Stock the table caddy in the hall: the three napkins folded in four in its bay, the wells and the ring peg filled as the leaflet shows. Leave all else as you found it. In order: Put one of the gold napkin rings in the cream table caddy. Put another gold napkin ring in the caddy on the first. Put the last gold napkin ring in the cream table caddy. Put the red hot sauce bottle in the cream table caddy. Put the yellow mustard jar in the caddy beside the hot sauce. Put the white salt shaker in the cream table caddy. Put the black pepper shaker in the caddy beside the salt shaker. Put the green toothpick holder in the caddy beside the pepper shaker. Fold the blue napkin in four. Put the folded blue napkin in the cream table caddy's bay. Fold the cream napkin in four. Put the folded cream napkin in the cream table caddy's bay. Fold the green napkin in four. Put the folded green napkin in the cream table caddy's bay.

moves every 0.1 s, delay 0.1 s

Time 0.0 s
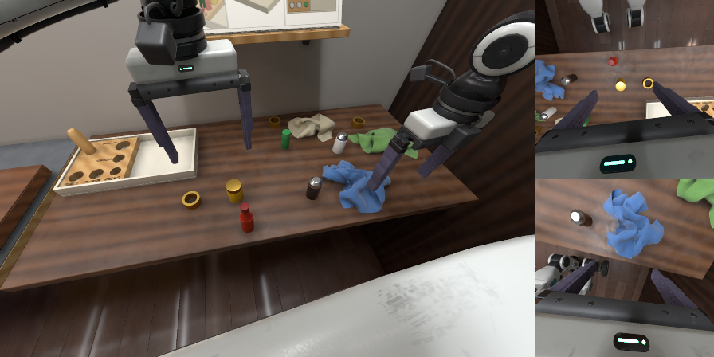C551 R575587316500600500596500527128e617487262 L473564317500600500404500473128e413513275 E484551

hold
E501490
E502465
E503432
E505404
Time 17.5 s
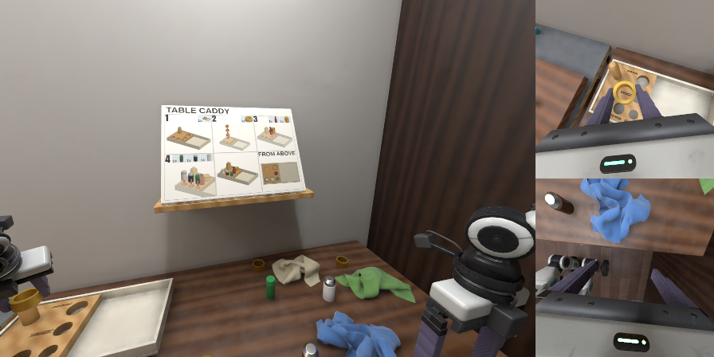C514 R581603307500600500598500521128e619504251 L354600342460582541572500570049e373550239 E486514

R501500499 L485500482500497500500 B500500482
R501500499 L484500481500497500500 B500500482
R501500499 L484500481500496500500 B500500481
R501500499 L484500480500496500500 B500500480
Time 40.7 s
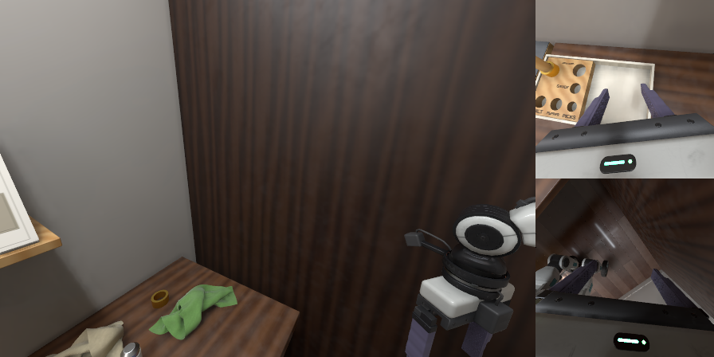C514 R578603309500600500597500524128e618503254 L335613212445582515526500596075e399497166 E486514

L516504542501509500500e484517497
L516505543500509500500e481515505
L516505542500509500500e480514510
L517505542501510500500e480514512
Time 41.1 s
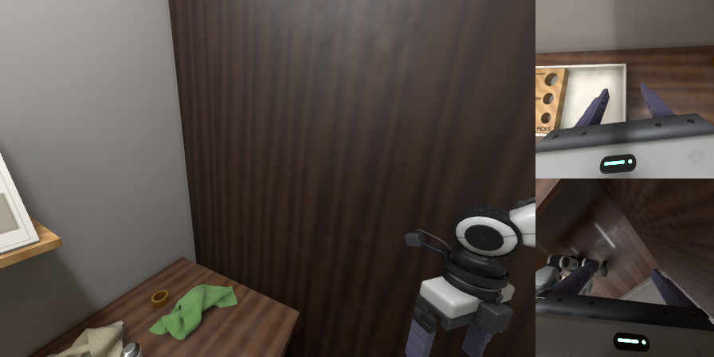C514 R578603309500600500597500524128e618503254 L342615231448582522539500592075e392503167 E486514

L516505542501510500500e479516513
L516505542500509500500e479519515
L516505542500509500500e479521515
L517505542501509500500e479524516
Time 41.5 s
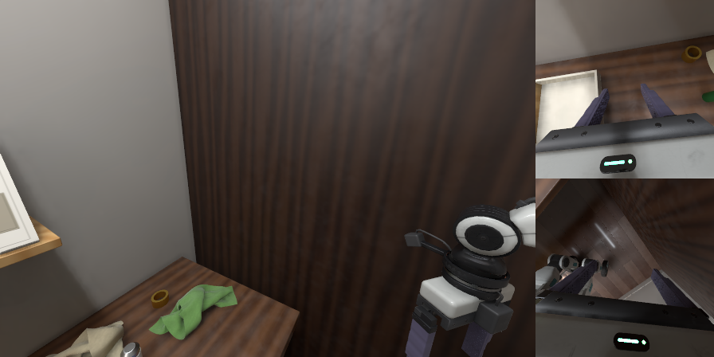C514 R578603309500600500597500524128e618503254 L350617249452582530552500585075e382510173 E486514

L516505542501509500500
L514505542501509500500
L511505542501508500500
L507506542500507500500
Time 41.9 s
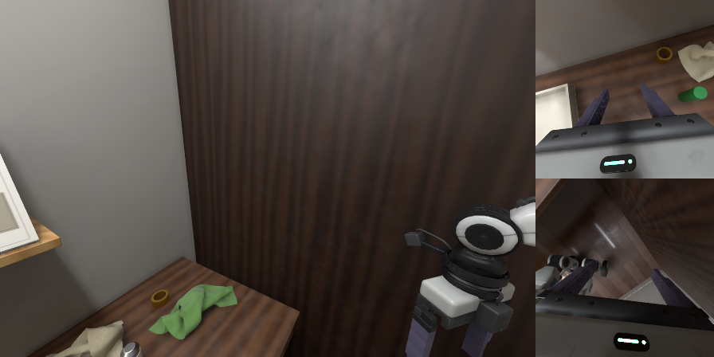C514 R578603309500600500597500524128e618503254 L356619268456582536563499578075e373522180 E486514

L501507543500507500500
L496507543501506500500
L494507543501505500500
L493507543501505501500
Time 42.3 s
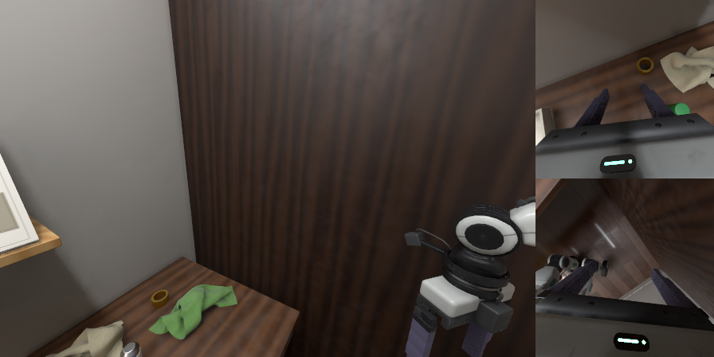C514 R578603309500600500597500524128e618503254 L356623287460582540570499571075e366545188 E486514

L493508543501505501500
L493507541501505501500
L494506536501504501500
L496504526501503501500
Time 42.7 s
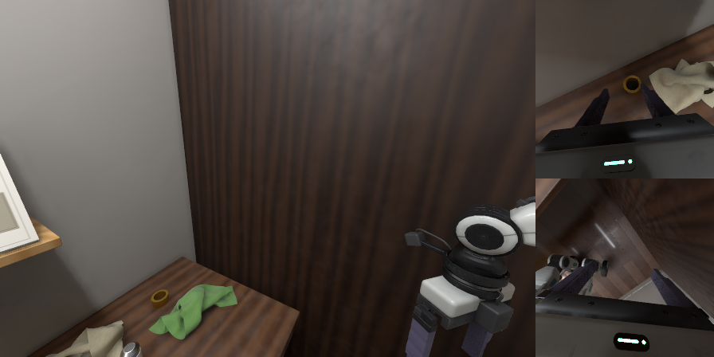C514 R578603309500600500597500524128e618503254 L354626305463582543575499566075e367571200 E486514

L497502516
L498500508
hold
hold
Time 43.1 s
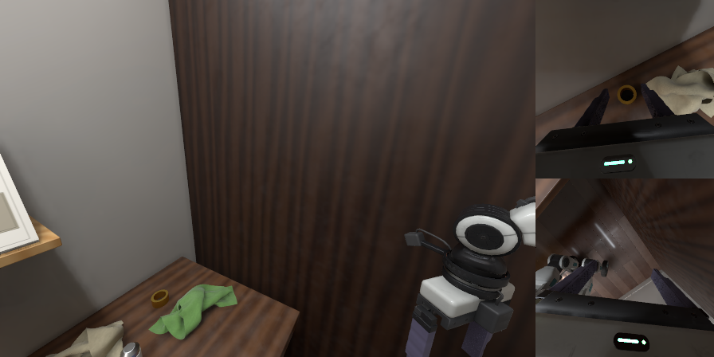C514 R578603309500600500597500524128e618503254 L353627312463582544576499564075e369577207 E486514

hold
hold
L500503500
L500507500500501500500
L500513501499501500500
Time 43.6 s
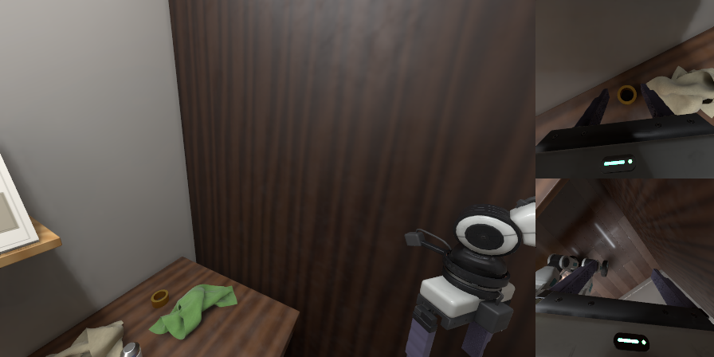C514 R578603309500600500597500524128e618503254 L353628312463582545577499564075e369577207 E486514

L500516501499500500468
L501517502
L500516501500500500460
L500512501500501500460
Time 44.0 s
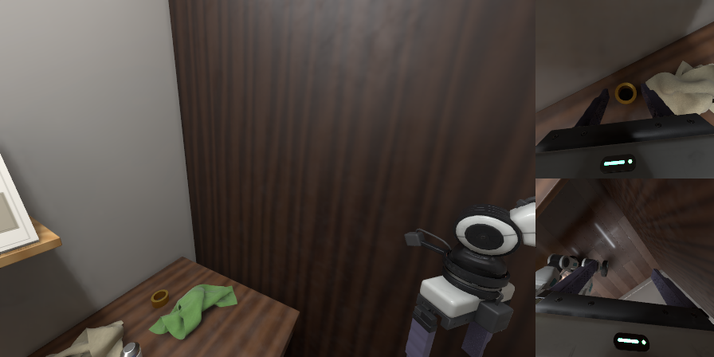C514 R578603309500600500597500524128e618503254 L353635312464582544577500564073e370579207 E486514

L500507501500501500467
hold
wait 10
L501504500
Le505510500
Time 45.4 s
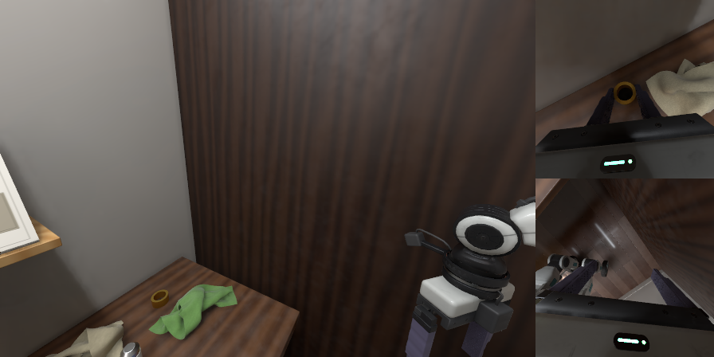C514 R578603309500600500597500524128e618503254 L352636313464582545577500563048e371580208 E486514

Le509517500
Le510519501
Le510519501
L500500499
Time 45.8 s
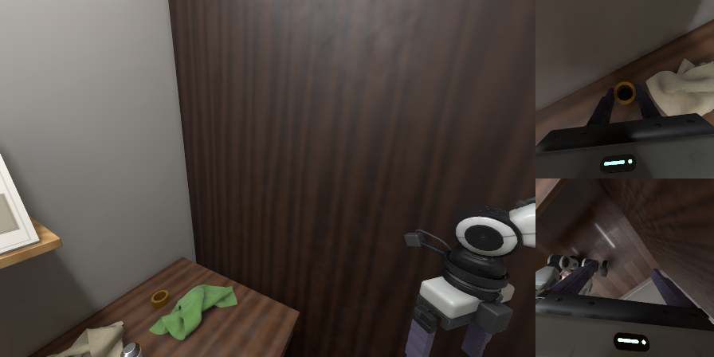C514 R578603309500600500597500524128e618503254 L353637313464582545577500563048e373586208 E486514

L501494499
L501485495500498500500
L502477489
L504479478500497500500
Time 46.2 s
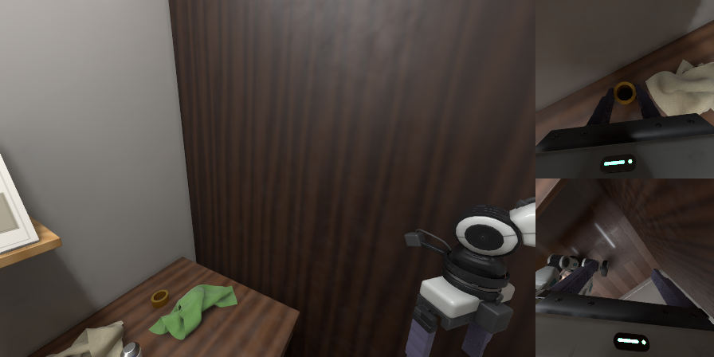C514 R578603309500600500597500524128e618503254 L353633311463582544577500564048e374587207 E486514

L505485468499496500500
L506489462499496500500
L506491460499495500500e492471466
L506493463500495499500
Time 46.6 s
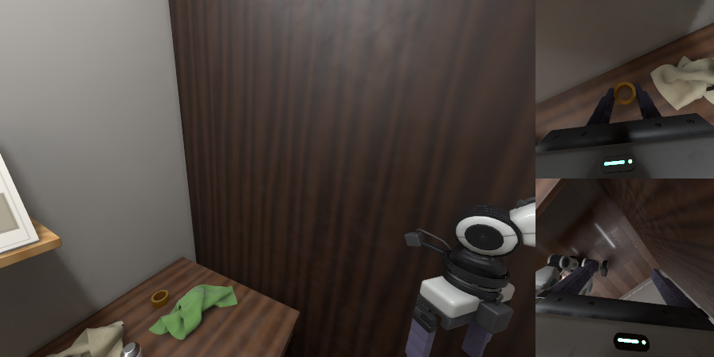C514 R578603309500600500597500524128e618503254 L355626299461582542573500568048e370578196 E486514

L505495470e495464475
L505496476499498500500e500482482
L505497478499497500500e506506483
L503495472500496500500
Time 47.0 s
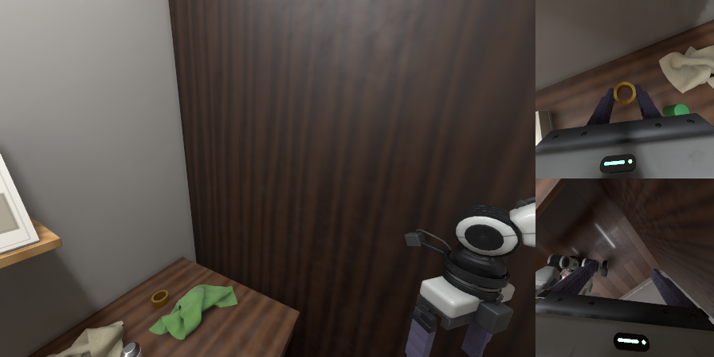C514 R578603309500600500597500524128e618503254 L357623285459582540570500571048e369566185 E486514

L500493463500495500500
L495492457499493500500
L489492457499491501500
L485492458499491501500
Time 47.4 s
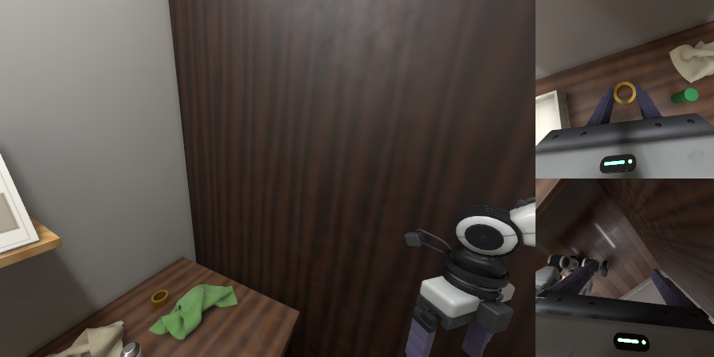C514 R578603309500600500597500524128e618503254 L357620270457582537564499577048e378579171 E486514

L483492458499491500500
L482492459499491500500e523509478
L482492459499491500500e521506481
L482493459500490500500e522507482
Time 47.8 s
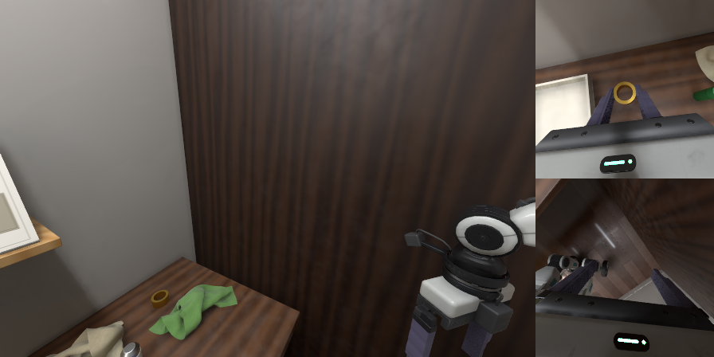C514 R578603309500600500597500524128e618503254 L350617251452582531553500585048e389586160 E486514

L482492459500490501500
L483492458499491501500e522510489
L483492458499491500500e520510492
L482492459500491500500e517505491
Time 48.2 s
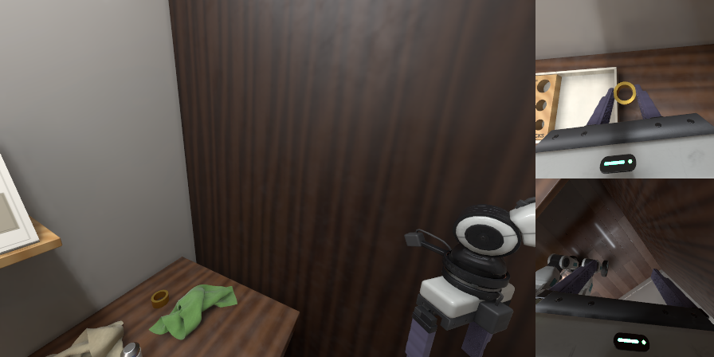C514 R578603309500600500597500524128e618503254 L342613233448582523541500591048e400590153 E486514

L482492459500491500500
L482492459499490501500
L483492459499490501500
L483492458500491500500
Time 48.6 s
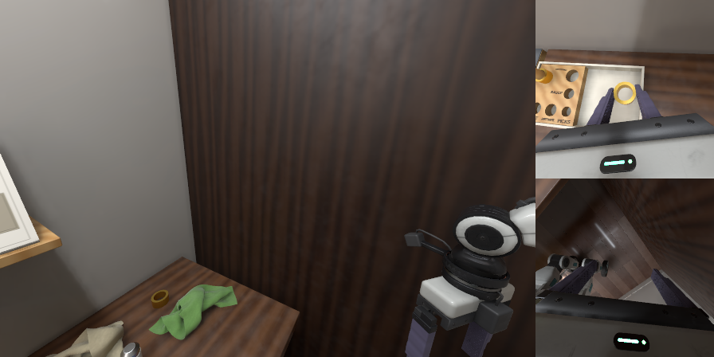C514 R578603309500600500597500524128e618503254 L334609214445582516528500596048e406592149 E486514

L483491458500491500500
L483492459499491500500
L482492460499491501500
L479493461499491501500
